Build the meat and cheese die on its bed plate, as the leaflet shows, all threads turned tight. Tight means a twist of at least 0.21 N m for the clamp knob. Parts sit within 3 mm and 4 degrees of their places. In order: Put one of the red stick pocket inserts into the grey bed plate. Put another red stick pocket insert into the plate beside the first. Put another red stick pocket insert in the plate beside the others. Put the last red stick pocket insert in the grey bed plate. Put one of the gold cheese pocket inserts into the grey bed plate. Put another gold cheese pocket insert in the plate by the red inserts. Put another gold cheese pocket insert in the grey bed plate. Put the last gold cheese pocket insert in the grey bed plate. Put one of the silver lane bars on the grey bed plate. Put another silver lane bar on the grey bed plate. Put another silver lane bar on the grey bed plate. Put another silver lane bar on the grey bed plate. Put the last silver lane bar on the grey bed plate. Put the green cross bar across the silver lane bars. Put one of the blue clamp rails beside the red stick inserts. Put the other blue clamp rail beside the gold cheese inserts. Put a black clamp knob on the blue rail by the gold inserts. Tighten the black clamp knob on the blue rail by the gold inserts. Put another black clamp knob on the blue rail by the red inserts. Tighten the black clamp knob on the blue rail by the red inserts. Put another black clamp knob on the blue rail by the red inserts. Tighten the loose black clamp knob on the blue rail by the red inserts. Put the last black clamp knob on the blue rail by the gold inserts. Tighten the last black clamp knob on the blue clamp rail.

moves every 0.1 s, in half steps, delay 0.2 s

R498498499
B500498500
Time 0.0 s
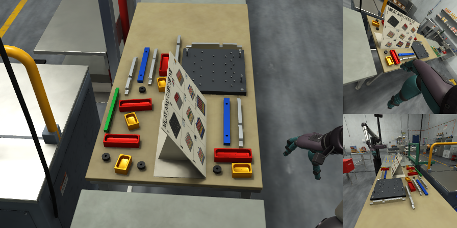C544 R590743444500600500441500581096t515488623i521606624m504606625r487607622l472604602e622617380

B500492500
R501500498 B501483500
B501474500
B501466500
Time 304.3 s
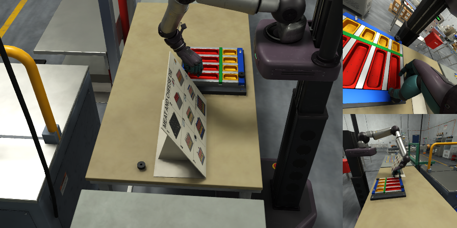C544 R515784607500600501589501455028t527515625i515573625m506543574r490540566l478539560e508662567

R463502499499488502500t486497500
R469502518499488502500t487490502
R479502530500488500500t490485503
R491502537500490500500t496483504e498520506
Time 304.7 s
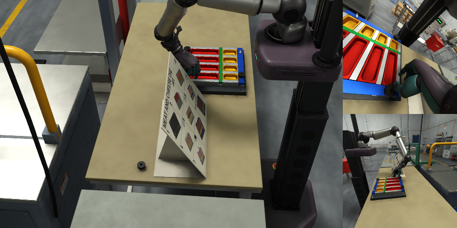C544 R511783604500600500592500460006t518537620i515573625m506543574r490540566l478539560e508662564

R507502538502490501500t501484503e497520497
R518500534502490501500t506488502e497518495
R529498525500490500500t510494501e500504494
R533498513500492500500t511499501e500500494
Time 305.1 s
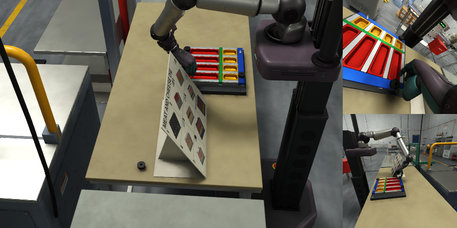C544 R508784608500600500594500466023t503520623i515573625m506543574r490540566l478539560e507665564

R537500501500492500500t511505501
R535500488500492500500t508510500
R527500476500490500500t505514500
R514500469498490499500t500517499
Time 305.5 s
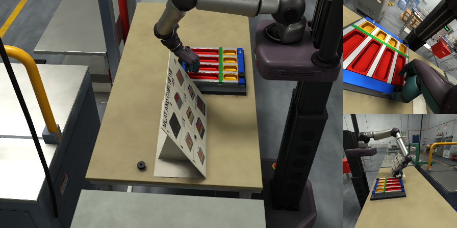C544 R513784611500600500596501471036t514507625i515573625m506543574r490540566l478539560e507665563

R499502465498490499500t495517499
R489502458498490499500t493513499
R482502447t487509499
R470500452t484502500
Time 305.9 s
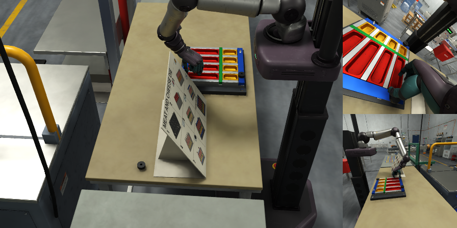C544 R516784609500600501597500476024t529519624i515573625m506543574r490540566l478539560e507664559

R447502475t483494501
R446500516t493492501
R461498551t500493501e495530527
R484498558t503494501e496532520
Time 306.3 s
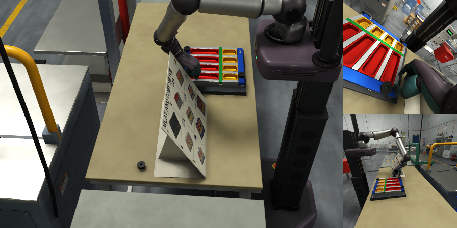C544 R511784601500600501598500479014t514529623i515573625m506543574r490540566l478539560e507664554

R497498540
hold
hold
hold
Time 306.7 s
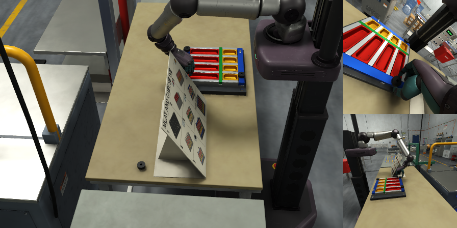C544 R506784609500600500598500479022t515521624i515573625m506543574r490540566l478539560e507669558

Rt500506500i500495500
hold
Ri500495500
Rt500502500i500494500
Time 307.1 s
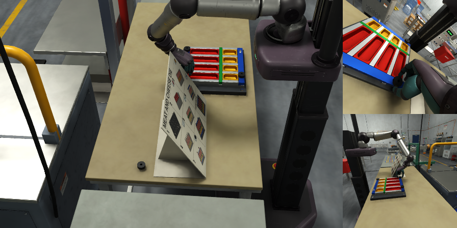C544 R506784610500600500598500479019t515524624i515571626m506543574r490540566l478539560e507669558

Rt500499500i500494500
Rt501506499i501494499
Rt502521494i503482494m500500498r500500498l501501498
Rt503533487i505471487m500500497r500500497
R502500501500502500500t504536484i506466484m500500497l501500497
R502498501500516500500t504536485m500500497r500500497l501500497
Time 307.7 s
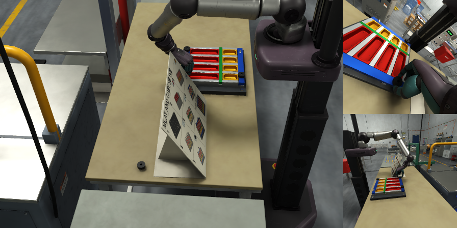C544 R506784610500600500598500479013t515526624i515566626m507544574r490540566l479539559e507669558

R503498503502534501500t504535485m500500497r500500497
R502498501500560503500i505466484m500500497l500500498
R502500501499582502500t507535485m500500497r500500497l500500498
R501498498499596502500
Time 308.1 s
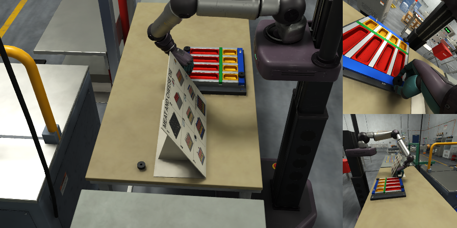C544 R506784610500600501596500472012t513528624i516566625m507544570r490540562l479539556e507670560

R501498498499600502500t511535485m500500497r500501497l500501498
R500498497499602502500
R498498499499600502500t513535485m500500497r500501498l500501498
R498498499499584502500
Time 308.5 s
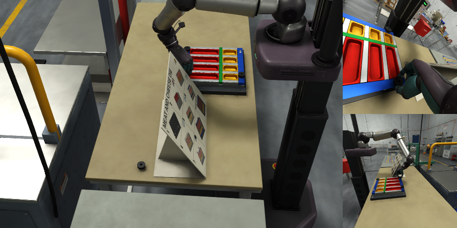C544 R506784610500600501570501428011t509528624i516565625m507544566r490540559l479540553e507669571

R498498499499562502500t516536485m500501498r500501498l500501499
R496498499500544503500
R501500498500500500500t520536484i505468485r500501499
hold
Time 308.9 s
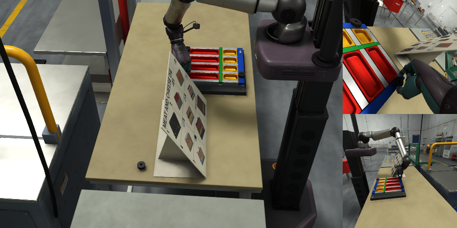C544 R507784610501600500527500404010t505529623i517565625m507544563r490541557l478541551e509667580

hold
Rt521536484i505469486r500501500
hold
Rt519535485i505470487
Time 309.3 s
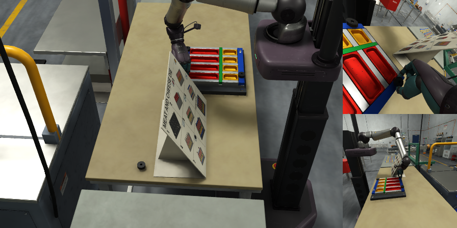C544 R507784610501600500527500404011t506528623i516565625m507545563r490542556l478541551e509667580

Rt510518495i501485495
Rt499500500i499500500r500499500
Rt500498500i500502500
Rt501496500i500504500
Rt505491500i500508500m500499503r500499502l500499501
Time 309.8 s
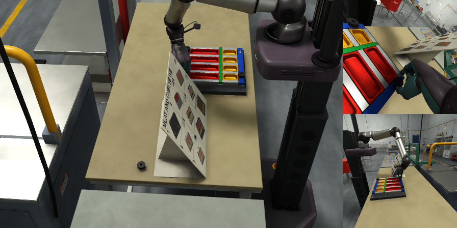C544 R507784610501600500528500404013t506527623i516565625m507545563r490543556l478541551e509667579

Rt507492500i499510500m500499507r500497503l501497503
Rt506496501i499505500m500498507r500499506l501498505
R503498500t505500501i499500500m500500506l500499503
R501484498m500500505r500500503l500500502
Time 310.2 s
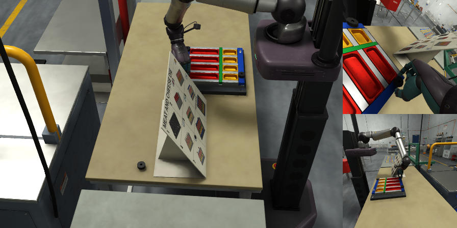C544 R506784610501600500527500404024t510519624i516573625m507544566r490541558l478540552e509667580

R498464496t502502500r500500502l500500502
R482442481500506500500r500500502
R459428461500510500500r500500502
R429434445503510500500r500500502l501500502
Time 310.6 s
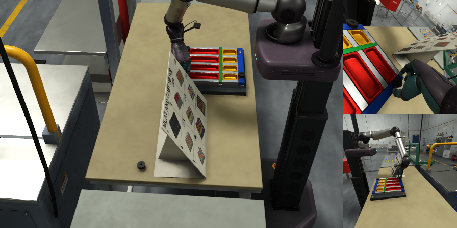C544 R506782610501600500527500404024t514519624i515574625m507543573r490540563l478539556e509665579

R403456438506504500500r500500502
R394472430508496499500
R398478419510490501500m500500501l500500501
R413478402507488504500
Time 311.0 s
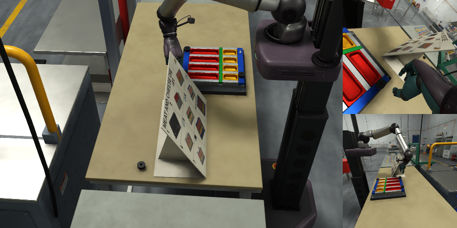C544 R496771602501600502522501403023t515520624i515574625m507543573r491540565l479539559e509657571

R432480387505488504500
R445484377500488503500
R454488371499488502500
R458490369497490500500
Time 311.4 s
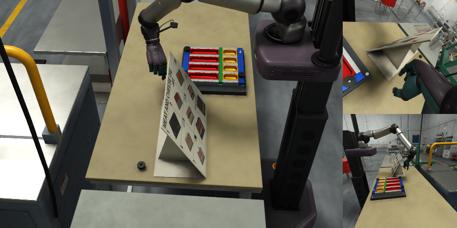C544 R480768587500600506528506404023t515520624i515574625m507543574r491540566l479539559e509656559

R463492369494490500500
R465492368493490499500
R466492369493490499500
R469494369494490498500
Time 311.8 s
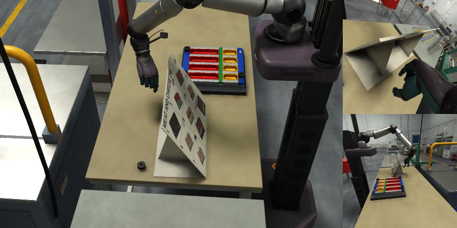C544 R472766564499600505534505406023t515520624i515574625m507543574r491540566l479539560e510654547

R469498369494492498500
R472504369493492499500
R473508367494492500500
R477518368
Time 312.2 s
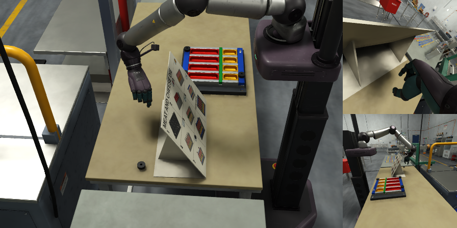C544 R466766541501600502540501408023t515520624i515574625m507543574r491540566l479539560e512656537

R482526369497496500500
R488538372497498500500
R493548374
R500560382499500502500
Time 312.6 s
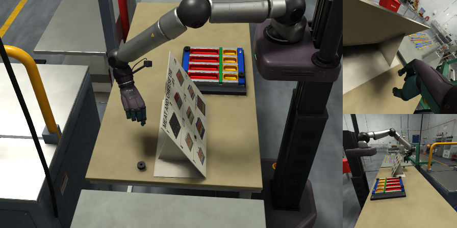C544 R461768519501600500543499410023t515520624i515574625m507543574r491540566l479539560e513663529

R508568395500502503500
R512566417502504504500
R512554441
R509536468502504501500
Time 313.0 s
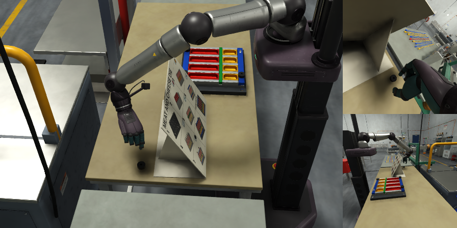C544 R460778498501600499544499410023t515520624i515574625m507543574r491540566l479539560e515674523

hold
R504504495
R503498500
hold
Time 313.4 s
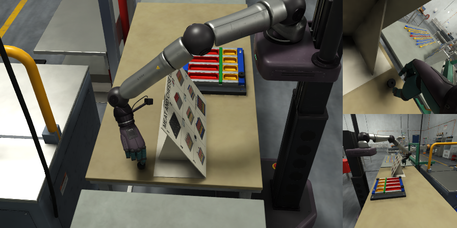C544 R462786490500600501542500409023t515520624i515574625m507543574r491540566l479539560e516680520

hold
hold
hold
R503498505
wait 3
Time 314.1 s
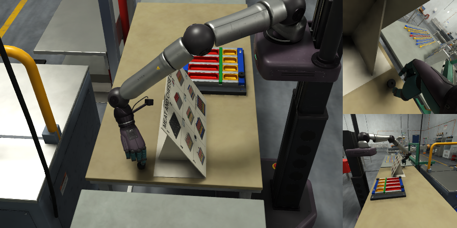C544 R462786490500600500542500409023t515520624i515574625m507543574r491540566l479539560e516680520

R503500503
R503512503
R504526501
R504538501
R503544500
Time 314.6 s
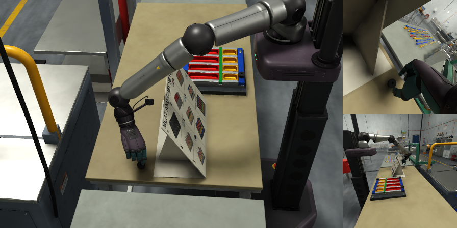C544 R462787490500600500542500409023t515520624i515574625m507543574r491540566l479539560e516681520

R502542501
R503534503
R503520503499500502500
hold
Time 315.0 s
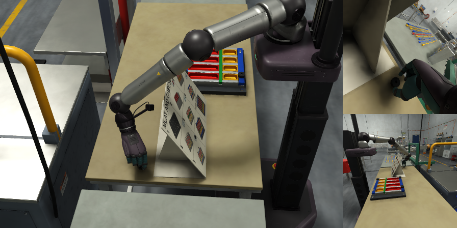C544 R462794490500600500541500409023t515520624i515574625m507543574r491540566l479539560e516688522

hold
Rt500504500i500496500
hold
Rt500504500i500495500
